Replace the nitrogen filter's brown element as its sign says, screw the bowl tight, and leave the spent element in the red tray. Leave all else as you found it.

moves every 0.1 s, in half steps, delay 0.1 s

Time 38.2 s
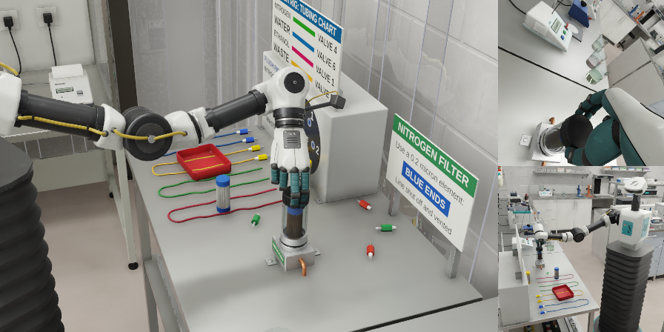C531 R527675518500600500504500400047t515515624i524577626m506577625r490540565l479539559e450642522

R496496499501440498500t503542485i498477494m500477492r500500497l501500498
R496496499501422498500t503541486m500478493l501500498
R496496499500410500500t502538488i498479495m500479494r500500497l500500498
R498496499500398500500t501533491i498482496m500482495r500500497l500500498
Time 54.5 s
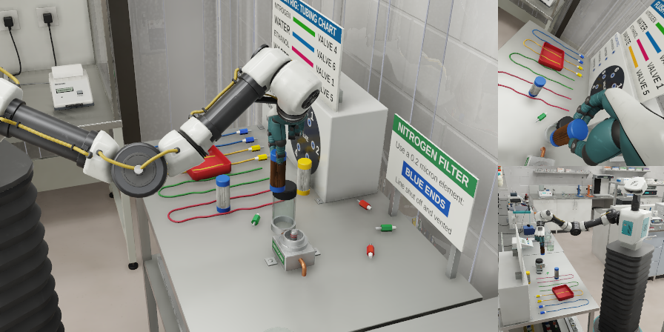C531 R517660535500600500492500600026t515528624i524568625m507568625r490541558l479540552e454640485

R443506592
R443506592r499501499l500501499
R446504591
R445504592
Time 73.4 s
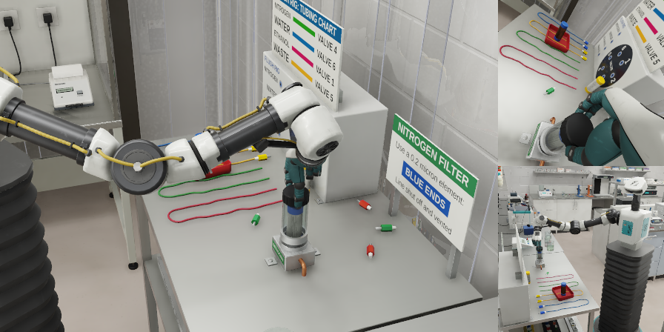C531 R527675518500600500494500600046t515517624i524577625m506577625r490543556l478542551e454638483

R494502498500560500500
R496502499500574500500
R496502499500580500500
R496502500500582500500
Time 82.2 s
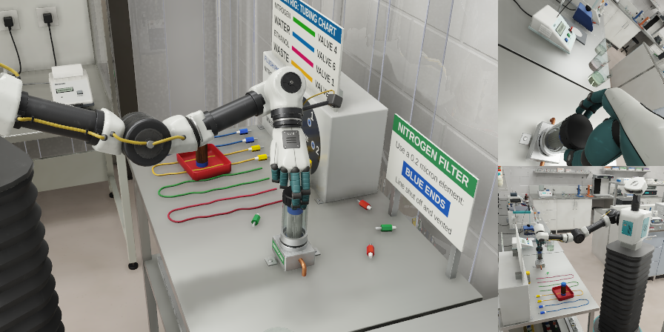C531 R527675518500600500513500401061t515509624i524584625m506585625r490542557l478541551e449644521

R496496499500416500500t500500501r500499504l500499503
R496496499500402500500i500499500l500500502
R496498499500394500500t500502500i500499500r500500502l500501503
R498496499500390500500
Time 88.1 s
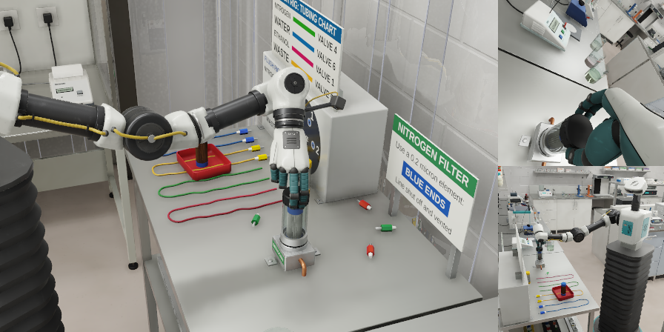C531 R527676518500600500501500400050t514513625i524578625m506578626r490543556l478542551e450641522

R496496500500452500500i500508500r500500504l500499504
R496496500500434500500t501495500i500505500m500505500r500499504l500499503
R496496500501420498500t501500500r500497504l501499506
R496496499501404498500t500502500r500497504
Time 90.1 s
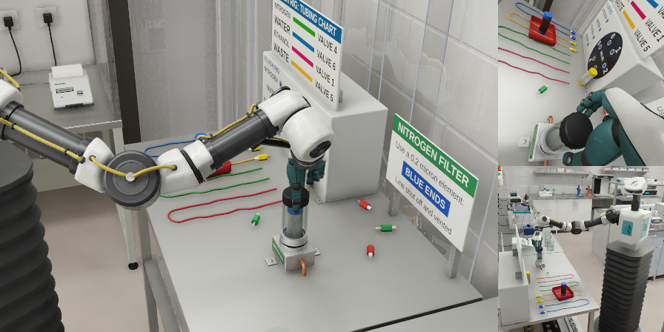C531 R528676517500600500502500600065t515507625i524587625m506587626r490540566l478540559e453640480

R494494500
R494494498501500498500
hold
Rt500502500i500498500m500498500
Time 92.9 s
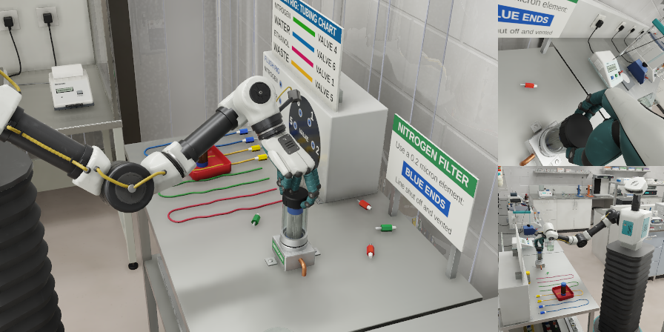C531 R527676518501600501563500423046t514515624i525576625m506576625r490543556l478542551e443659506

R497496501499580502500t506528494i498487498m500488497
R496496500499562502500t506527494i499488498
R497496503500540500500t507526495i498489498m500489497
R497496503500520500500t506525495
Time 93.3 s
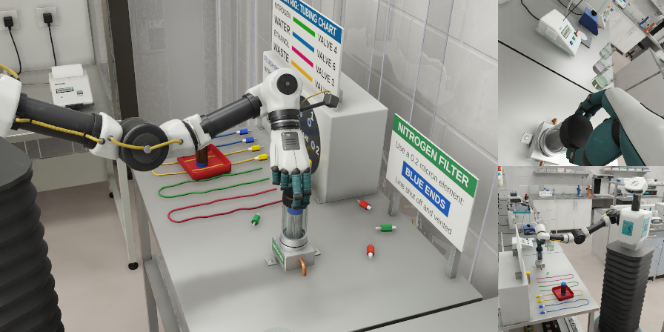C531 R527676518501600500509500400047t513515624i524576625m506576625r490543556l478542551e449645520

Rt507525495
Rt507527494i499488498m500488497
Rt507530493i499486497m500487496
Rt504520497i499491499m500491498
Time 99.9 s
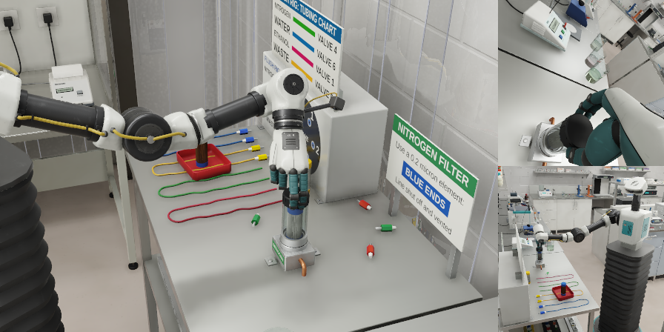C531 R527676518501600499501499400047t514515624i524577625m506577625r490543556l478542551e450642522

R497496501t500496500i500504500m500504500
R497496501501480503500t501491500i500511500m500510500r500499502l500499501
R495496502501452503500t502492500i500508500r501497503l500500503
R494496500500432500500t502496500m500505500r500498506l500499503
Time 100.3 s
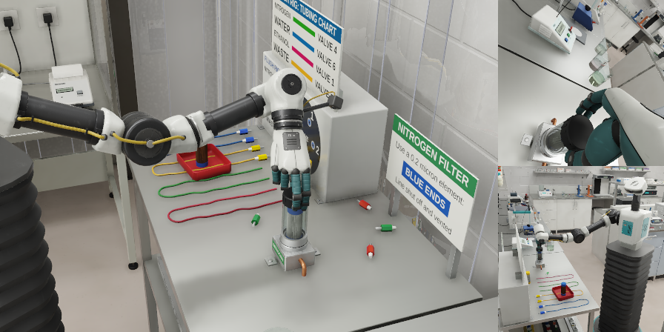C531 R528676518500600500512500401061t513508624i524584625m506584626r490542557l478541552e449644521

R494496500500420500500t501501500r500499504l501498506
R496496500500406500500t501502500r500500503
R496496500500398500500r500500502
R496496499500394500500r500500502l500500502
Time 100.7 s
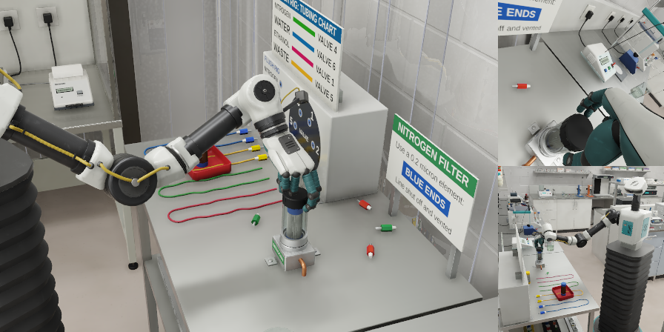C531 R527676518500600500570500428065t515506624i524587625m506587625r490540562l479539557e443659507

R498496499500392500500r500500502l500500502
R497494501500390500500r500500502
R497494503502392501500r500500502
R497494503502392501500r500500502
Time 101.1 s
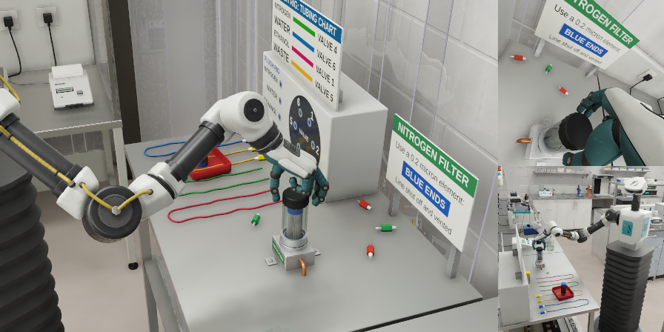C531 R527676517501600498600499502065t515507624i524587625m506587625r490540565l478539560e440660478

R497494503502400501500
R497494501504412501500
R500494500504420501500
R503494499502422501500
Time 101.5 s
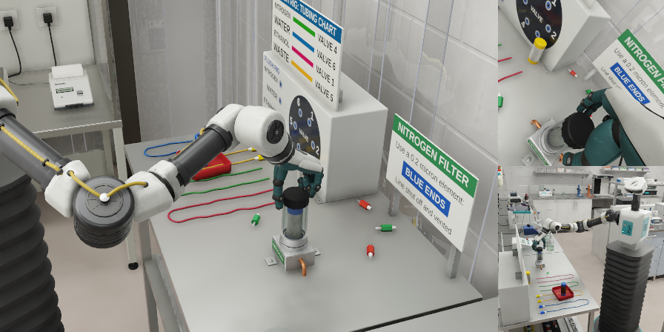C531 R526676517500600499573501568065t515507624i524587625m506587625r490540566l478539560e442644459

R503494499500422500500
R500496500500422500500
R499496502500422500500
R497496503500426500500
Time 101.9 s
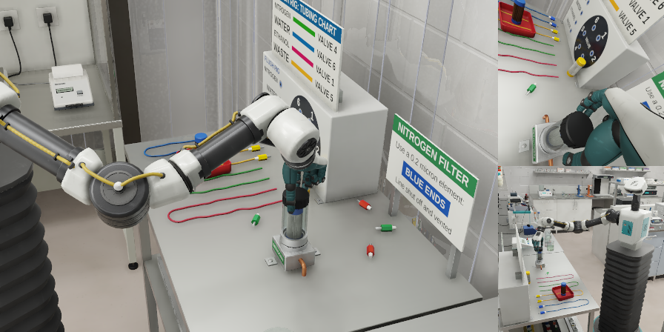C531 R527676517501600499531501595065t515507624i524587625m506587625r490540566l478539560e448642468

R494494504500446500500
R495494502500476500500
R494496498
hold
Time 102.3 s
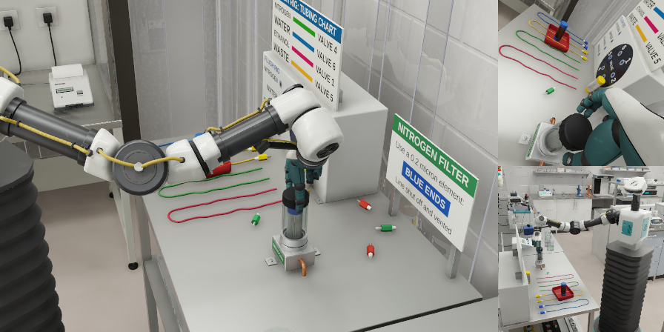C531 R527676518500600500492500600065t515507624i524587625m506587625r490540566l478539560e454638483

hold
R496496500
Rt500507500i500493500m500493500
Rt500512500i500488500m500488500
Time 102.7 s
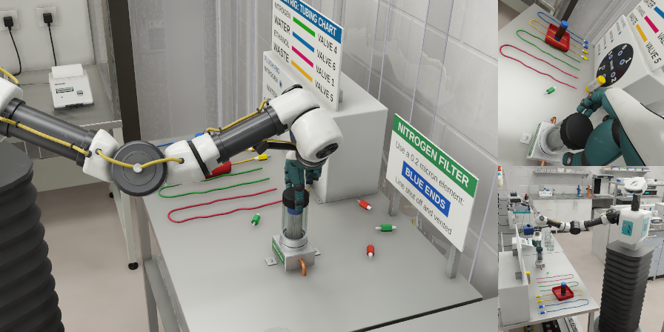C531 R527676518500600500492500600065t515507624i524586625m506587625r490540566l478539560e454639483

Rt500512500i500488500m500488500
Rt500511500i500489500m500488500
Rt501508499i499497500m500496499r500500499l500500499
Rt502525495i498489498m500490496r500500497l501500497
R497498497500506500500t504540488i498482496m499483493
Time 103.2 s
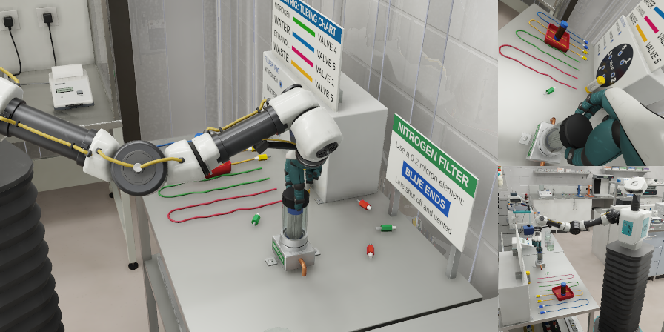C531 R527676518500600500492500600049t515514625i524577626m506577627r490540566l478539560e454639483

R496496499500522500500t504542486i498480495m499481493r500500497
R496496499498540499500t504543485i498476494m499477492r500500497l501500497
R496496499498560499500
R496496499501576498500r500500497
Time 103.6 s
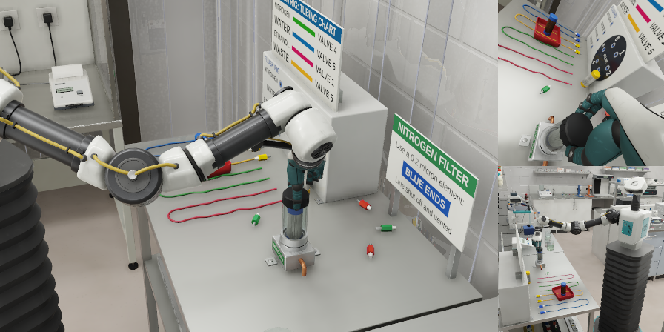C531 R527676518500600499508501600046t515517624i524578625m505577625r490540562l479539556e452641477

R496496499501582498500r500500497l500500498
R496496500500580500500
R496496500500580500500
R496496500501582498500r500501498l500501498
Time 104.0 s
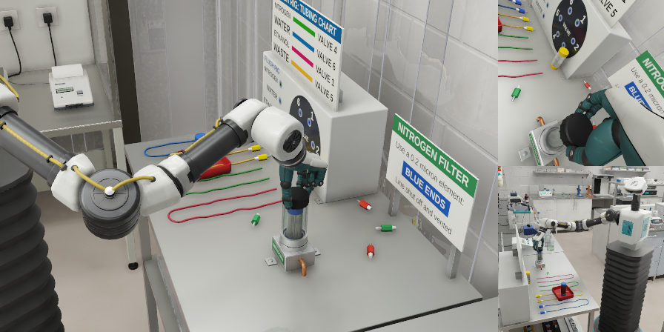C531 R527676518500600499562501579046t514517624i525577626m506577625r490540559l479539554e444643460

R497496501501584498500
R497496501500590500500
R497496501500594500500
R498496499498596499500t506542485r499501499l500501499
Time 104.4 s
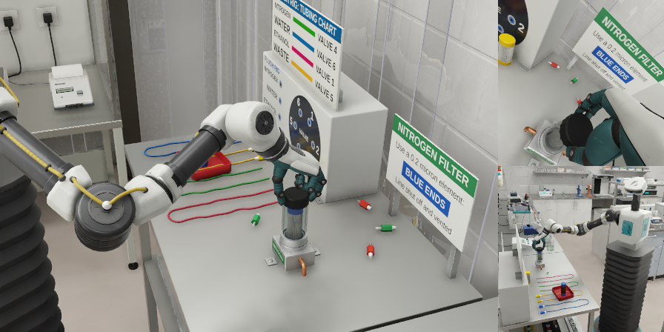C531 R527676518500600500596500527046t514517624i525577626m506577625r490541557l479540552e441652465

R498496499498596499500
R498496499498596499500
R498496499498594499500m500478493r500502499l500501500
R498496499498596499500
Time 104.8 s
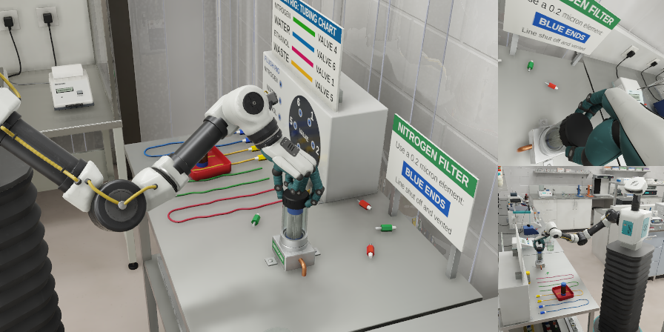C531 R527676518500600500590500456046t515516625i525577625m506577625r490541556l478541551e441662492

R498496499498592499500
R497496501498580499500
R498496499500568500500
R496496499500556500500
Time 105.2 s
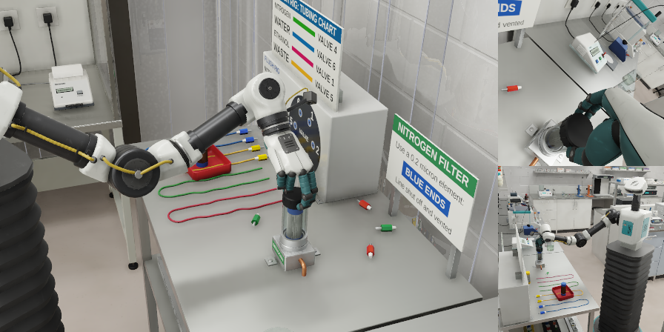C531 R527676518500600500543500410046t513516624i525576625m506577626r490543556l478542551e445655512

R496496499498546499500
R494496498500538500500t512543485
R494494500500530500500t515543485i495479494
R494494500500518500500
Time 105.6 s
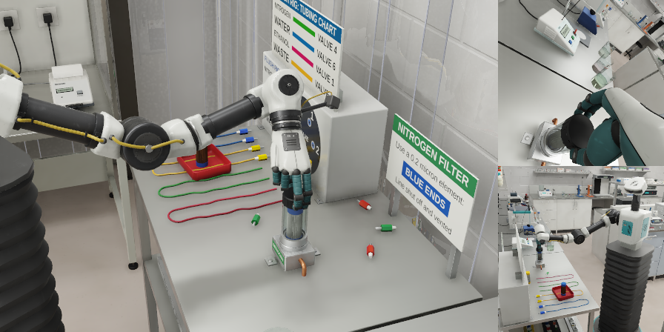C531 R528676518501600500509500400045t508516624i526575625m507577626r490543556l478542551e448645520

R494496500500508500500
Rt517543485m498477492
hold
Rt514532492i497485497m499483495
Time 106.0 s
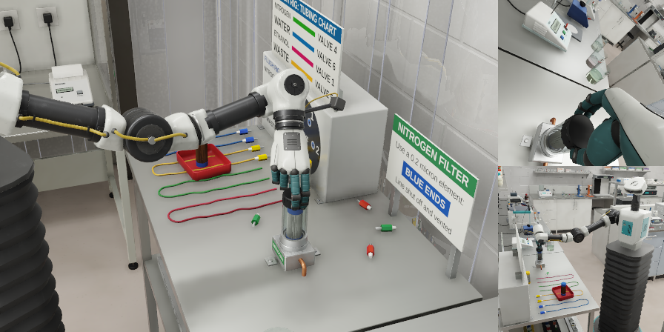C531 R528676518501600499502499400045t508516624i525575625m507577626r490543556l478542551e449642522

Rt504510499i499495499m500495499
R492496499500502500500t500499500i500501500m500501500
R494496500502500501500t500497500i500503500m500503500
R494496500502492501500t501494500i499505500m500505500
R494496498500466500500t504488500i499513500m499512500r500499502l500500503
R496496499500440500500t506492500i498513499m499509499r500498506l501498505
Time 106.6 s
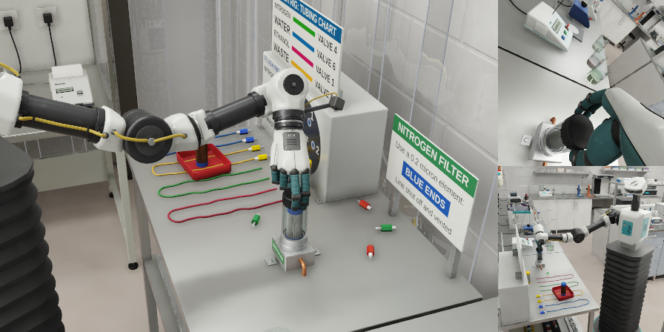C531 R527676518500600500505500400052t508513624i526579625m508581626r490543556l478542551e449643521

R498496499500424500500t505497500i499505500m499503499r500498505l501497505
R498496499500412500500t504501500r500497504l501498505
R496496499500406500500t502502500m500497500r500498503l500500503
R496496500500418500500i500498500r500499503l500500502
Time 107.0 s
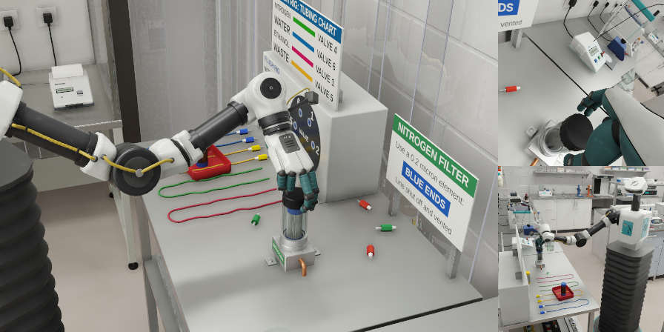C531 R527676518500600500556500417068t514506624i524588625m507588625r490540561l479539556e443657509

R495496502500442500500l500500502
R497496503500468500500r500500502
Rr500501502
hold
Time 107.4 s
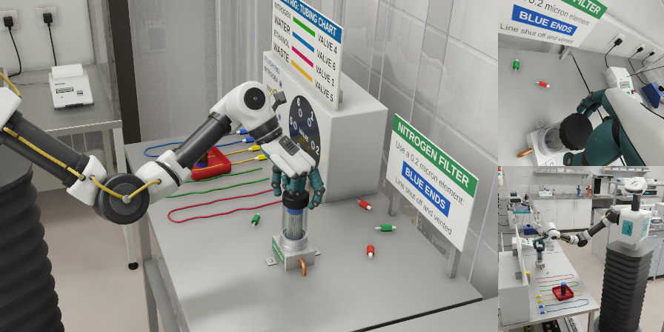C531 R527676518500600499587499451065t515507624i524586625m507586625r490539564l478539559e441662495

hold
hold
hold
R499496497
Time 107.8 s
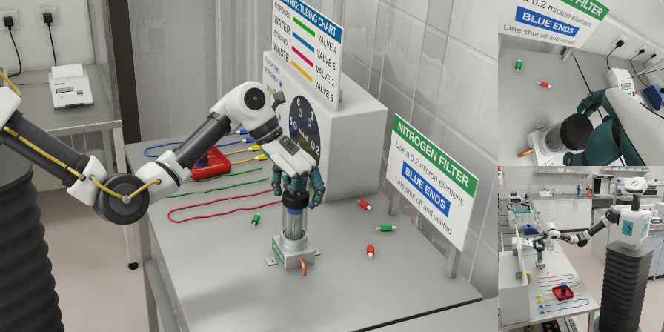C531 R527676518500600499587500451065t515507624i524586625m507586625r490540566l478539560e441662495

hold
R498496499
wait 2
Rt500513500i500488500m500488500
hold
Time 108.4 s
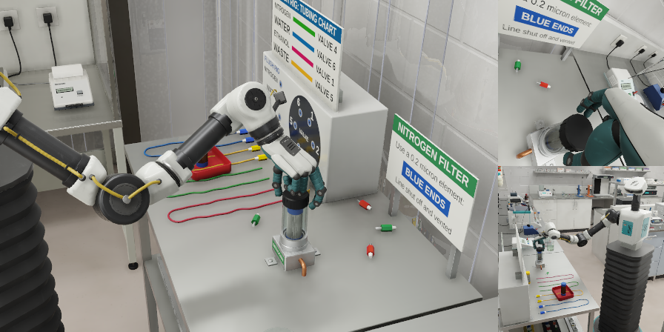C531 R527676518500600499587500451064t515507624i524586625m507586625r490540566l478539560e441662495

Rt500513500i500488500m500488500
Rt501503500i499500500m499500500
Rt502519497i499494499m499494498r500500498l501500498
Rt503535491i498486497m499486495r500500497
Rt504542487i498481496m500482494l501500497
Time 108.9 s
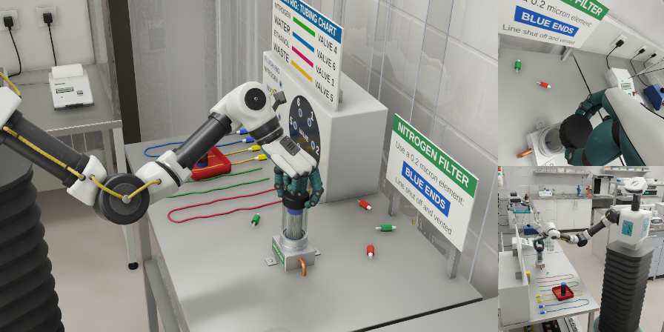C531 R527676518500600499587500451048t515514624i524577625m506577625r490540565l479539559e441662495

Rm500482494r500500497
R498496499500510500500t504543485i498477494m500479493r500500497l500500498
R500496500500526500500l500500498
R500496500500538500500r500500497l500500498
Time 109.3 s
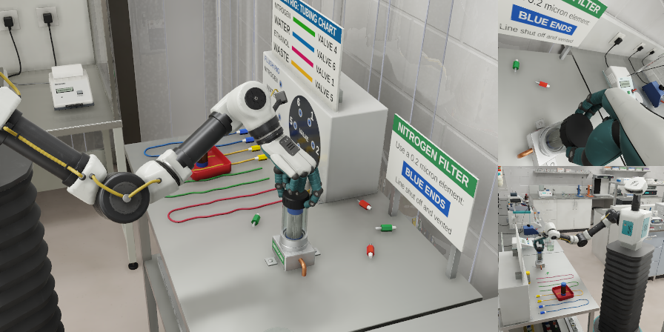C531 R527676518500600500584500446046t513516624i525576625m507577625r490540561l479540556e441662496

R498496499500542500500t508543485i497479495l501501498
R497496497500534500500
Rt516543485m498478493r500501498l500501498
R493494495498506499500t519543485l500500498
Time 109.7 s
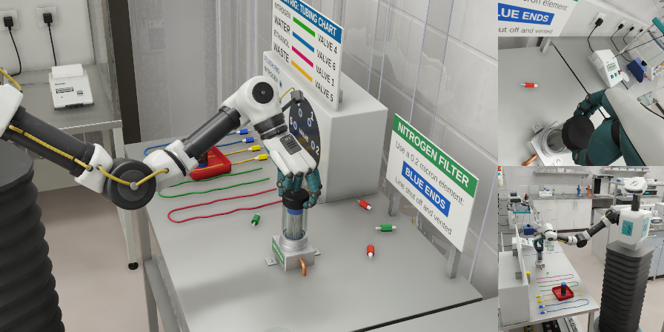C531 R528676518500600500569500428044t503517623i526573625m509577625r490540559l479540554e442660504

Rt521543485m497477493l500500498
R493496495500504500500t521543485i495481495r499501499l500501498
Rt522543485
hold
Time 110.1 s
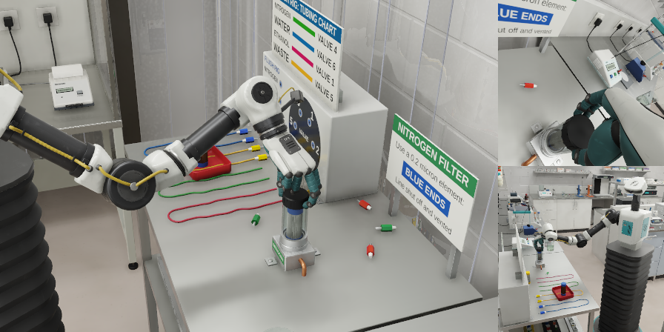C531 R528676518501600500569500428044t505517623i527574625m509577625r490541557l479541551e442660504

R495496496500502500500t513523496i497490498m498488497
R495496496500498500500t499500500i500499500m500499500r501500500l500499501
R495496496499494502500t500498500i500502500m500502500
R495496496499488502500t499497500i500504500m500504500
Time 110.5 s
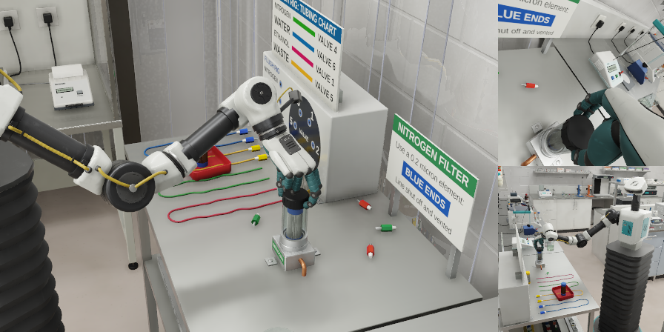C531 R528676518501600500572500430047t505514624i527574625m509578625r490541557l478541551e442660503

R495496496500484500500t503490499i499510500m500510500r500499502l500500502
R494496498500482500500t507484500i498519500m499515500l501498503
R496488500500482500500t508488500i498513500m498509500r499499506l501499505
R497478501500482500500t506496501i498506500m498503500
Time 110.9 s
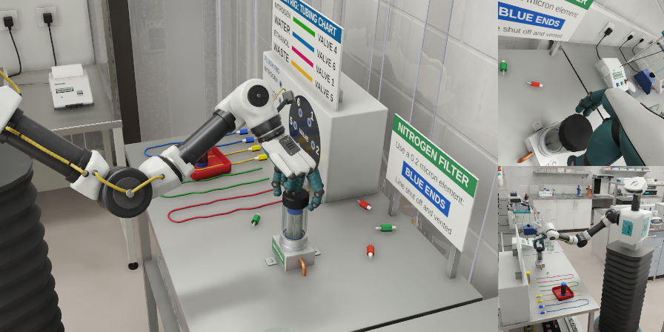C531 R527676517500600500580500439072t509502624i526589626m508590625r491540559l478540554e441661500

R499462502500482500500t504502501l500500503
R497448501500476500500t502503501r500500502l500500502
R496438500500472500500r500500502l500500502
R496436500500470500500r500500502
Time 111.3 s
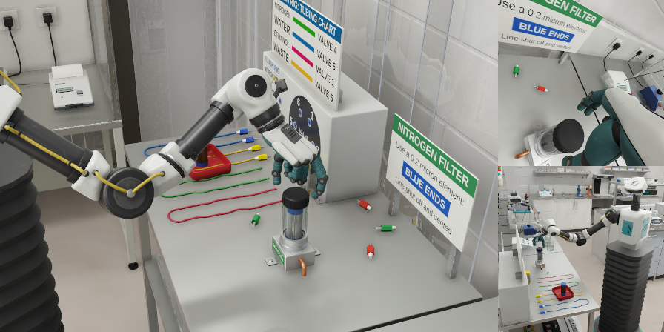C531 R527668518500600500588500453074t514502625i524591626m507591625r490540564l478539558e443659496

R496442500500474500500r500500502
R496456500500482500500
R497472501501488498500
R497486501
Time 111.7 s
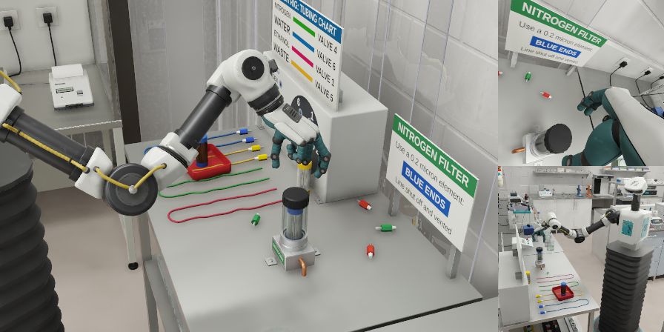C531 R527658518500600499595500469073t514503625i524591626m507591625r490540566l478539559e446655492

hold
hold
hold
hold
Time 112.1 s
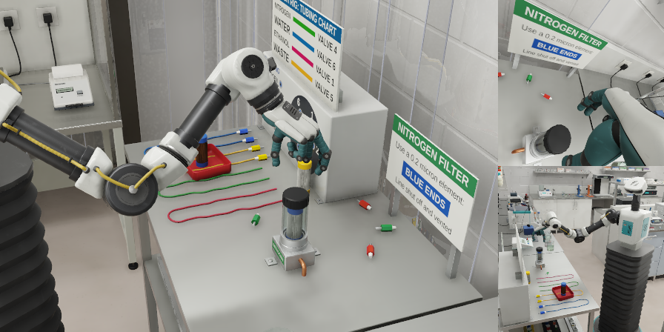C531 R527657518501600500595499470073t514503625i524591626m507591625r490540566l478539559e446655491

R497496501
hold
hold
hold
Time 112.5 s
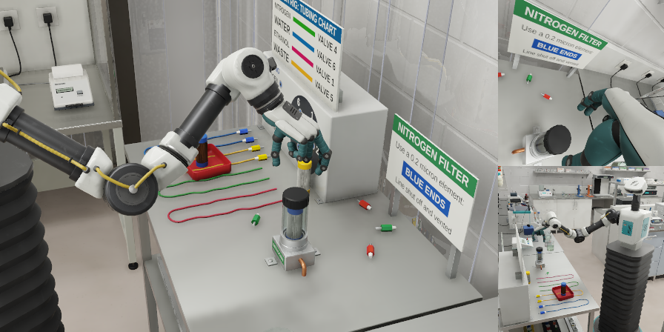C531 R527657518501600500595499470073t514503625i524591626m507591625r490540566l478539559e446655491

done
